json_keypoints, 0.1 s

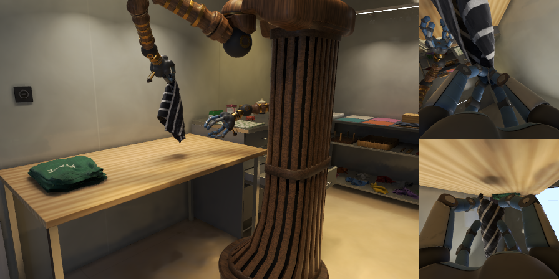R 539 -59 950, 42 79 -44, -48 61 63, 66, tips 0 -43 179, 43 0 179, 0 43 179, -43 0 179. L 639 175 1290, 41 -77 -49, 75 59 -30, 0, tips 0 7 182, 15 -1 176, 3 -11 183, -11 -1 182. Base. Camera -762 1294 1319, 68 -70 -22, -72 -69 0
{"right": {"points": [488.3, -154.0, 1002.8, 559.9, -85.1, 922.9, 518.6, -32.8, 977.5], "thumb": [0.0, -42.8, 178.8], "index": [42.6, -0.2, 178.8], "middle": [-0.3, 42.9, 178.7], "ring": [-42.7, -0.1, 178.8]}, "left": {"points": [590.4, 267.6, 1349.0, 646.6, 181.1, 1287.0, 631.6, 169.3, 1293.0], "thumb": [0.0, 6.8, 182.0], "index": [14.5, -0.9, 176.2], "middle": [3.0, -10.5, 182.8], "ring": [-10.5, -1.3, 182.0]}, "base": [0.0, 0.0, 0.000]}

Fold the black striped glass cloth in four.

{"right": {"points": [488.2, -153.8, 1003.0, 559.7, -85.0, 923.1, 518.5, -32.6, 977.6], "thumb": [0.0, -42.9, 178.8], "index": [42.8, -0.2, 178.8], "middle": [-0.3, 43.0, 178.7], "ring": [-42.8, 0.0, 178.8]}, "left": {"points": [590.2, 267.5, 1350.2, 647.6, 181.8, 1288.0, 631.5, 170.6, 1291.9], "thumb": [0.0, -32.6, 153.8], "index": [-23.5, 0.3, 144.7], "middle": [0.0, 42.5, 138.1], "ring": [39.4, 0.0, 136.5]}, "base": [-0.1, 0.0, 0.000]}
